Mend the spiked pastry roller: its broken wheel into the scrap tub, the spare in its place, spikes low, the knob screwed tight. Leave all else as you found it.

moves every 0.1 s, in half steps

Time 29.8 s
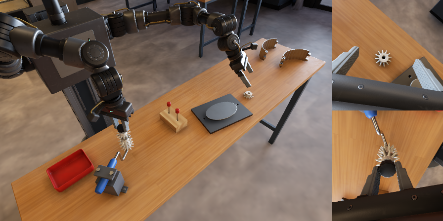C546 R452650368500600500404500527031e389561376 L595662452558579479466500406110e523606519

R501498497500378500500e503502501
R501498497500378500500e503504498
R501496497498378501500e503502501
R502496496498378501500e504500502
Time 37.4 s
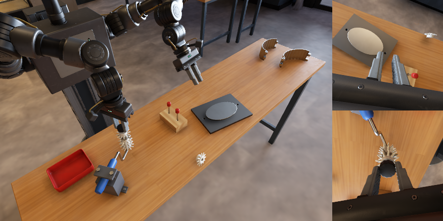C546 R452650368500600500410500544030e389561376 L527640420546578458432500427019e514573505

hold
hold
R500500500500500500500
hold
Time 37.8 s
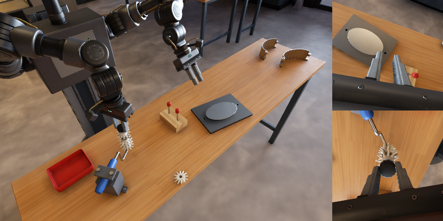C546 R452650368500600500410500544030e389561376 L527640420545578457431500428022e514573506

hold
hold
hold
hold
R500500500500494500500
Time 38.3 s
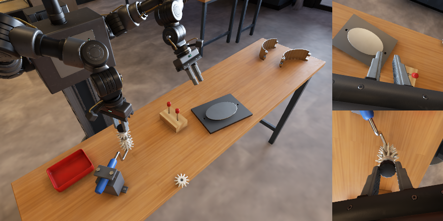C546 R452650368501600500410501544030e389561376 L527640420545578457431500428022e514573506

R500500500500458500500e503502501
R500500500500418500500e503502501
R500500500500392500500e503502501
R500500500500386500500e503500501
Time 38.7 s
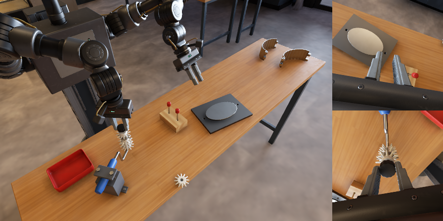C546 R452650368501600500400501500030e388561376 L527640420545578457431500428022e514573506

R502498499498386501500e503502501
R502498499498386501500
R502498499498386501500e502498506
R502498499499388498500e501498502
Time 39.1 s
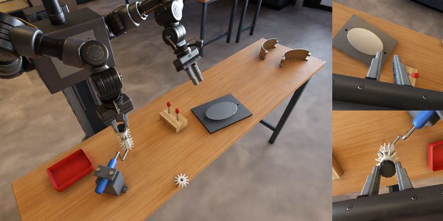C546 R451650368500600500429500430030e389561377 L527640420545578457431500428022e514573505

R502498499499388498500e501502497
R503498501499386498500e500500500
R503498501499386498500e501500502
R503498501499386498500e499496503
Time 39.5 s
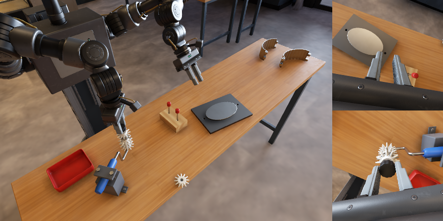C546 R451650368500600501497501400030e389561376 L527640420545578457431500428022e514573506

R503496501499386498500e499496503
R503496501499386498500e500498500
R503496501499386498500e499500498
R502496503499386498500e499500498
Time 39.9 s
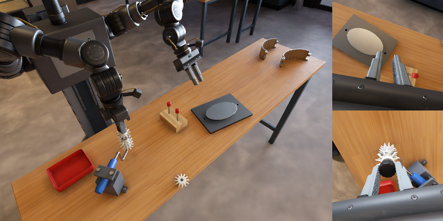C546 R451650368500600500568501426030e389561377 L527640420545578457431500428022e514573506

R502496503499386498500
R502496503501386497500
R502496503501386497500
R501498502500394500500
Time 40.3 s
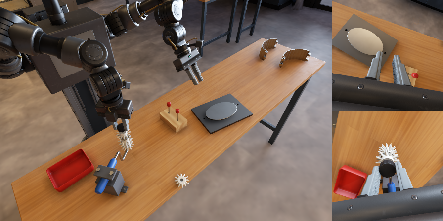C546 R452649368500600500600500494030e389558379 L527640420545578457431500428022e514573506

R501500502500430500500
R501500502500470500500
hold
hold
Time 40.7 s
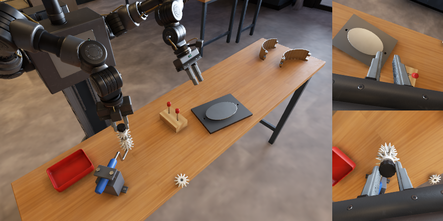C546 R452649368500600500597500526030e389557381 L527640420545578457431500428022e514573506

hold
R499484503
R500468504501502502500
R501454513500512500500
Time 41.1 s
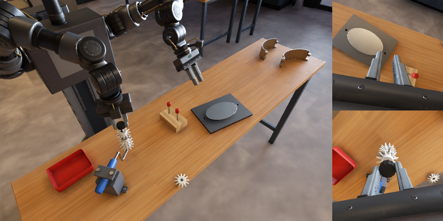C546 R452645368500600500597500525030e388556382 L527640420545578457431500428022e514573506

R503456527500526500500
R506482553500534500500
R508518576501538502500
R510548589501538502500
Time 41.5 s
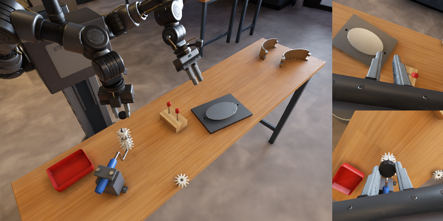C546 R453644379500600500600500502030e389554385 L527640420545578457431500428022e514573506

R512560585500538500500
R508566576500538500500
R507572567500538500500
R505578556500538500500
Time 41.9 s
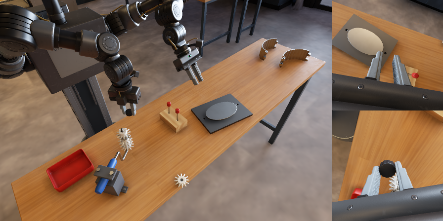C546 R455657394499600500597501476030e395561384 L527640420545578457431500428022e514573506

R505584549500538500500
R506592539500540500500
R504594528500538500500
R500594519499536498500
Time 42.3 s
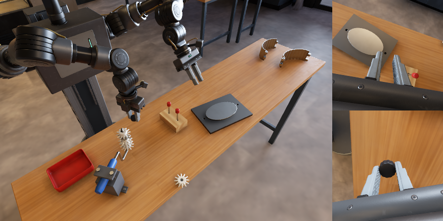C546 R456675401499600500587501451030e403573383 L528640420545578457431500428022e514573506

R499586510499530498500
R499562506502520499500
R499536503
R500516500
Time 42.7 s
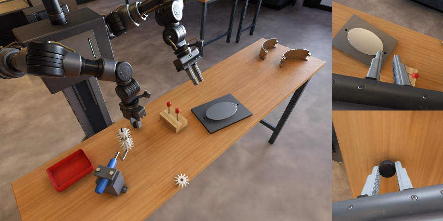C546 R456687402500600501581501441030e406583381 L528640420545578457431500428022e514573506

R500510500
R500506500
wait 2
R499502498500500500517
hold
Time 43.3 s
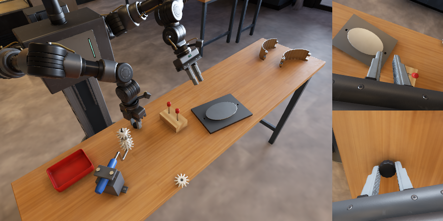C546 R456688402500600501581501441030e406584381 L527640420545578457431500428022e514573506

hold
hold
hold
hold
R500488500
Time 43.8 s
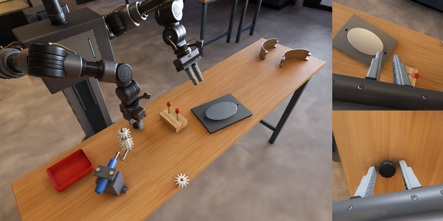C546 R456688402500600501581501441047e406584381 L527640420545578457431500428022e514573506

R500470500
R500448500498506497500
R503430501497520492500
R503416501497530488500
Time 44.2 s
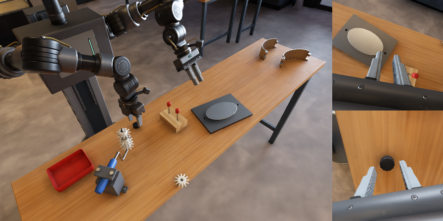C546 R456679402502600499578498437047e404578381 L528640420545578457431500428022e514573506

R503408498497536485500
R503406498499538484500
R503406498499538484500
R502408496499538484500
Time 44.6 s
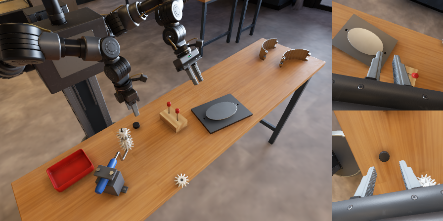C546 R457661402512599497559490420047e396568379 L527640420545578457431500428022e514573506

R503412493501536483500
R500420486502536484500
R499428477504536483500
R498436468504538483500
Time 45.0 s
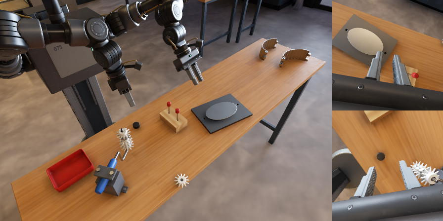C546 R457645399522597493536485408047e388560377 L527640420545578457431500428022e514573506

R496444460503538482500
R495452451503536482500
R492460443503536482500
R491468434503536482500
